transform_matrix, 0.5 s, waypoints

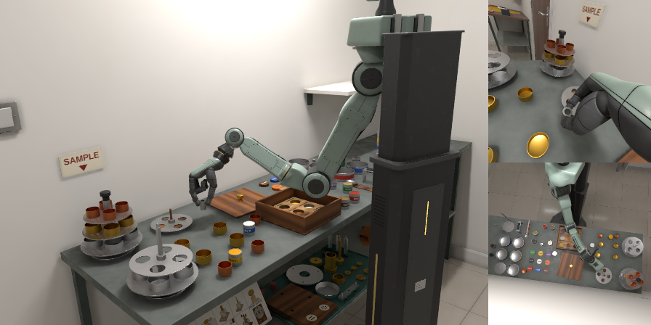R 358 511 109, -33 17 -93, 47 88 0, 7, tips 19 37 148, 21 72 150, 8 54 76, -14 51 68. Camera -949 967 657, 86 -42 -28, -44 -89 -4
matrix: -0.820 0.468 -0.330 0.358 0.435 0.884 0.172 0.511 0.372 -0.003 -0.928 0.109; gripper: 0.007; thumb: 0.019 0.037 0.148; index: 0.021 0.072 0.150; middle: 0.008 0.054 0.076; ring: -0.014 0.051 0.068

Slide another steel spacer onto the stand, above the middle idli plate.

matrix: -0.814 0.480 -0.328 0.270 0.446 0.877 0.177 0.585 0.372 -0.002 -0.928 0.154; gripper: 0.000; thumb: 0.020 0.050 0.145; index: 0.023 0.060 0.146
